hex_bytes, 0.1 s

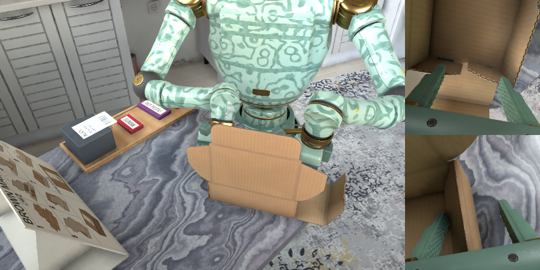R -1 722 671, -16 82 -56, -95 3 32, 69. L 216 675 623, -11 99 4, 34 0 94, 72. Base. Camera 752, -3 65 76, 100 5 0

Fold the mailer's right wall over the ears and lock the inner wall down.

7E18088277F48007F64CA80080080080080080057F800800800
